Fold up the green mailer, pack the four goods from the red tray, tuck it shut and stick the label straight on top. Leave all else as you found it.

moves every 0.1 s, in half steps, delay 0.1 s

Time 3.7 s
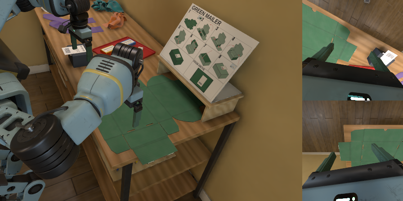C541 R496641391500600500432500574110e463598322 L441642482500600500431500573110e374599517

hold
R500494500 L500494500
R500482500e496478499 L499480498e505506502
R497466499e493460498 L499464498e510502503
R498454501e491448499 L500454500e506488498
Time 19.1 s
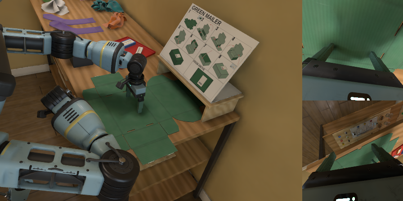C541 R454674410515588544455466583110e496628327 L503687458501600499451501587110e427624467

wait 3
R502502499
hold
hold
R503512501500500500460 L500514500
R503526501501500502460 L497518499
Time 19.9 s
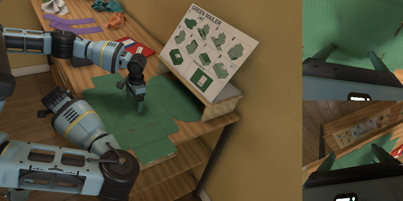C541 R454675410515588544455466583109e496628327 L503687458501600499451501587110e427624467

R502530499501500502460 L487520494
R502530499500500500460 L477520487
R501528502500500500460 L464520483
R501528502500500500460 L458520483e480510534
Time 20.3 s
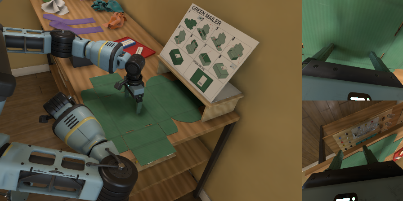C541 R454681410515588544455466583052e495632325 L501687457502600500451501587110e425624470

R500528500500500500460 L461520484e481508530
R500528500500500500469 L465520484e484510522
R503528501 L472520486
R503528501e497508497 L478520493
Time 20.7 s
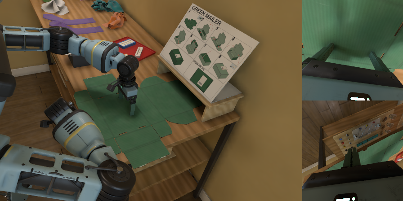C541 R454687410515588544455466583000e494636325 L494687453502600500451501587110e421625477

L486520496
R501504502
hold
hold
R508512506
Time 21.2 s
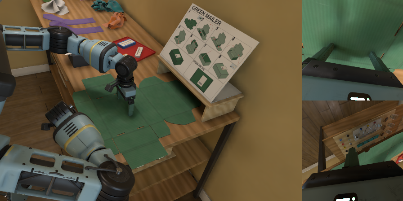C541 R454690410515588544455466583000e494637324 L493687453502600500450501587110e420625478

R516520509500498500500
R518516511
R518504509
R513480508501500497500
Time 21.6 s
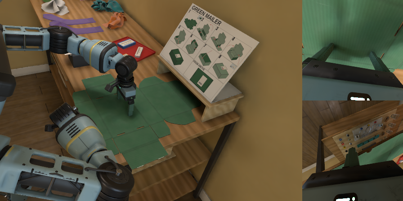C541 R457693412514588545454466582000e493638324 L493687453502600500450501587110e420625478

R510460505502502495500
R516450509504504494500
R521450512504502494500e511468507
R529452516504502494500e511466507
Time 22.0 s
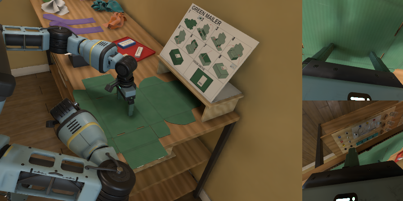C541 R458687412516588545454466582000e494635324 L493687453502600500450501587110e420625478

R534458520504504494500e508470506
R539462522502502495500
R544470523
R549478526
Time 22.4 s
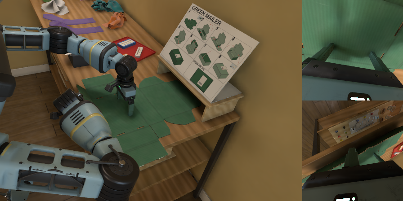C541 R464678416520586547454466582000e496628325 L493687453502600500450501587110e420625478

R552484529
R555494530
R552504529
R550516527e500498506
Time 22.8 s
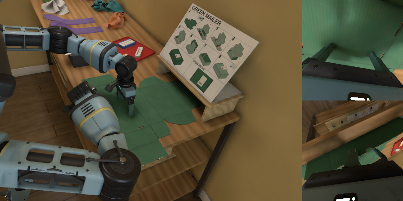C541 R474674421520586547454466582000e497625326 L493687453502600500450501587110e420625478

R545526527
R537532521
R527532516
R521530512
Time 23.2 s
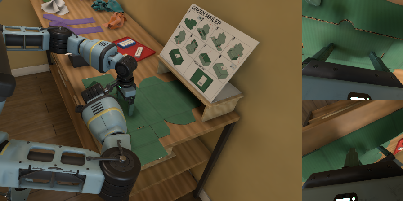C541 R482679426520586547454466582000e497626327 L493687453502600500450501587110e420625478

R520534510
R518532509
hold
R515528507
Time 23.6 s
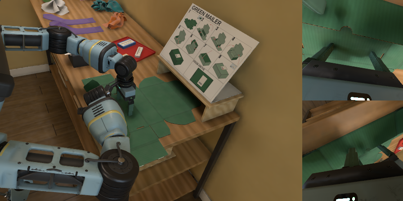C541 R484681426520585548453465581000e496628327 L493687452502600500450501587110e420625478

R510520505
R487492492
R461466471e505478490
R451470438493500498500
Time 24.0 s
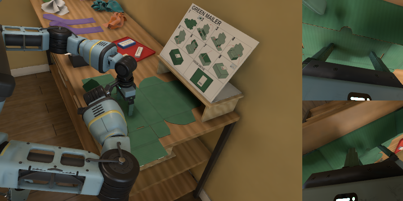C541 R482679425521586548454466582000e497626326 L493687452502600499450501587110e420625478

R464486413487502492500
R480506399482502489500 L494520500
R495516394482500489500e498488439
R511522401484500491500e495490430
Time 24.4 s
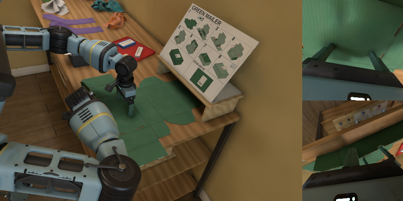C541 R475676409525588540453475585000e497624318 L493687452502600500450501587110e420625478

R525526413487500492500e490494427
R538532432492500494500e486498429
R545532453
R533520474
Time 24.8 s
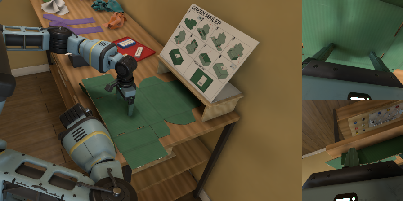C541 R480682390531589533452485586000e495623303 L493687452502600500450501587110e420625478

hold
hold
hold
hold
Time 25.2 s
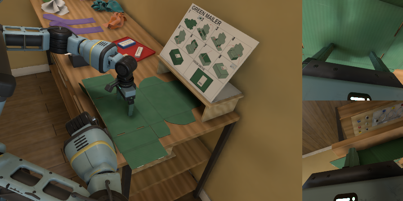C541 R484684387531589532451486586000e494623297 L493687452502600500450501587110e420625478

hold
R501502502
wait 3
R514502510 L494518500
R528504520499500503500 L494516500
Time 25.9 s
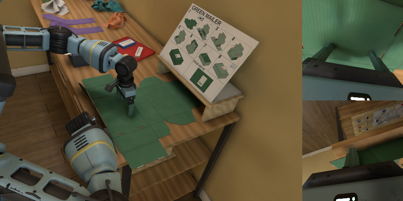C541 R484684387531590532452486586000e494623298 L493687452502600500450501587110e420625478

R545504527498500507500
R557502531499498511500
R556500540496496520500e510482528
R547500550493494528500e514482546
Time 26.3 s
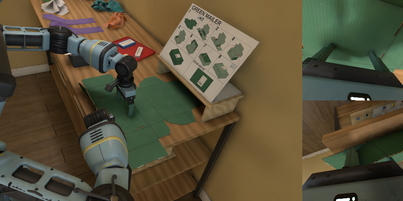C541 R494685393524592531452484586000e495622300 L493687452501600500450501587110e420625478

R530500562491494530500e514492565
R512502568491494530500e512500578
R495500567491494530500
R481500561493492530500
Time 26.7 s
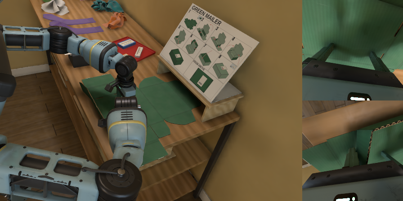C541 R499685406501597525452478585000e498620314 L493687452501600499450501587110e420625478

R464500555499494522500
R448500547504498511500
R443500530506500506500
R446500514506500504500
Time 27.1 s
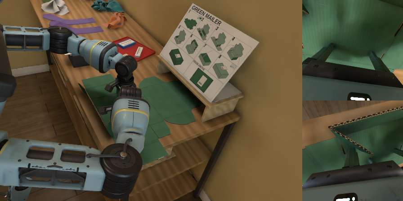C541 R490685418486596525453472584000e498623327 L493687452501600499450501587110e420625478

R454500503e501496496
R465500497503500501500e501496496
R484500495
R495504498
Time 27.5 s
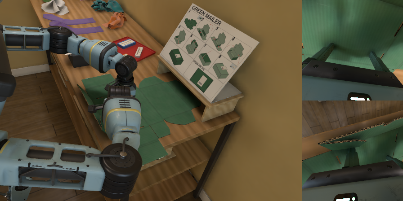C541 R481684418485595527453469583000e497623327 L493687452501600499450501587110e420625478

hold
R508502499
R540500493497500497500
R569500481494502494500 L490516497
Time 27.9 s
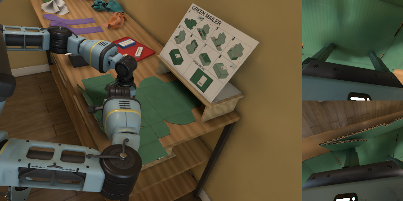C541 R483685418485595527453469583000e497623326 L493687452501600499450501587110e420625478

R564500451495502487500 L473516484501500504500
R544498424501502483500 L453516467
R535492423503500490500e498484418 L444516460
R537488435503498503500e494484434 L443516458501498504500
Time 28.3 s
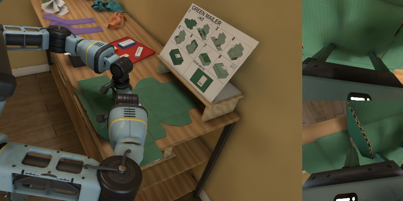C541 R495684405495597525452475584000e498621317 L487687448501600499450501586110e418626480

R541488448504496511500 L448516459
R547488452505496513500 L451516455501498504500
R557490451507494514500 L459516448e502508495
R567494450511494513500 L472516442
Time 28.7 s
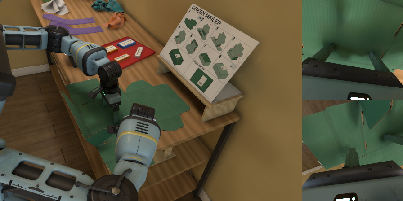C541 R505681393486595529452468582000e496619304 L477687438501600499448501585110e415628484

R580502456515496512500 L488516441501500504500
R585508465515498512500 L500516445
R585510471515498512500 L508516455501498502500
R575510479514498510500 L510516463
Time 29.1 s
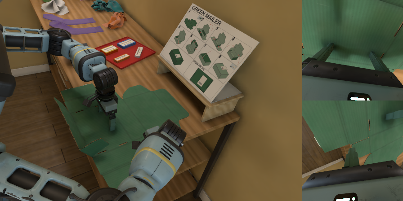C541 R524682383475589539454454576000e494623299 L477687426501600499447501584110e419629478

R545508491 L507516477
R515504499502500499500 L501516491
hold
hold
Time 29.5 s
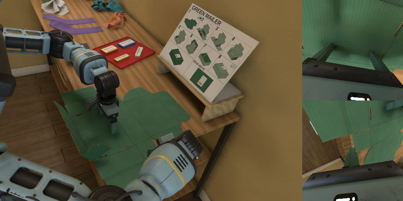C541 R530683382473587542454450574000e495624301 L478687423501600499446501584110e421629475

R499536511500500500500e502508512 L499518498
R494566521e502522525 L499522498
R487556530
R487526530
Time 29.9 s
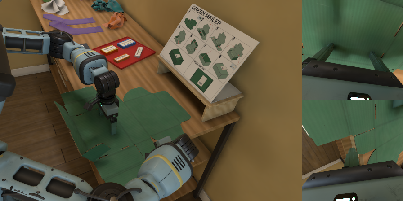C541 R528691385473587542454450574000e495626303 L478687423501600499446501584110e421629475

R492490520497500497500
R493464515495500498500
R489452518494500496500
R486454522492498496500
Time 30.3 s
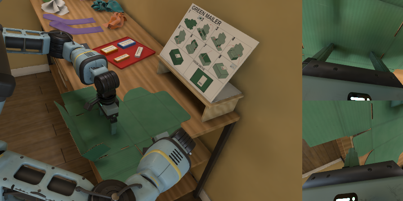C541 R527687387476589539453454575000e495626305 L478687423501600499446501584110e421629475

R482458529492498496500
R481464532493500498500
R479468532492500503500e506476523
R479472537492500509500
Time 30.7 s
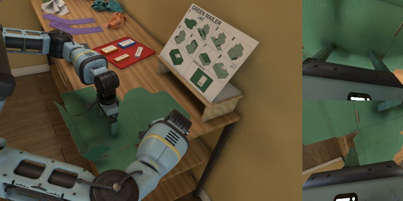C541 R524678393478591534452459577000e497621308 L478687423501600499446501584110e421629475

R473480550491500516500
R467492558489500518500
R466508560487500519500
R469524557488500521500
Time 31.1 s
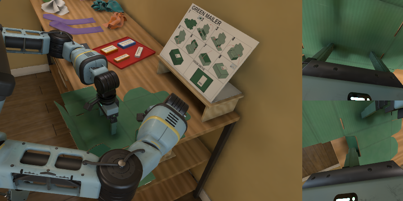C541 R516674404467590527456460580000e498619320 L478687423501600499446501584110e421629475

R475538544487500519500
R481542532489500517500
R490540520492500513500
R496532512495500510500
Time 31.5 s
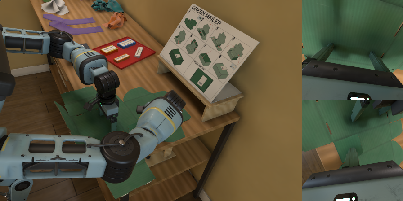C541 R511682413455587519462461584000e496623336 L478687423501600499446501584110e421629475

R499518504
hold
hold
R504498499499500498510
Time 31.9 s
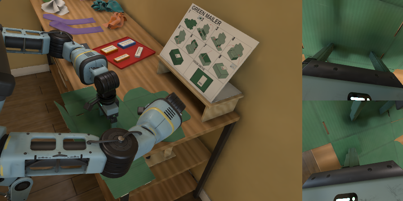C541 R510685414452586518463462585000e495625341 L478687423501600499446501584110e421629475

R513474489499498490507e510474480
R526450476499496484511e516454467
R530444477488494483500
R531454485477492487515
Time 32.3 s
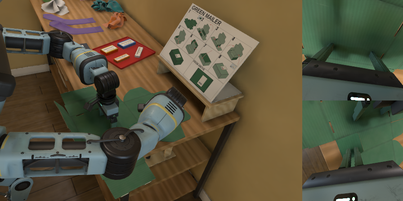C541 R514676410461591513457469585015e497617337 L478687423501600499446501584110e421629475

R529460492471490489500
R529466492470490491510
R529466492468490492500
R525472493470490493500
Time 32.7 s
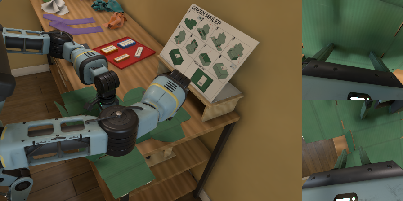C541 R520668409466594493450489586036e495612347 L478687423501600499446501584110e421629475

R508504493482494496500
R492538488
R489554485 L499524498503500503500
R488550489 L499526498506500504500
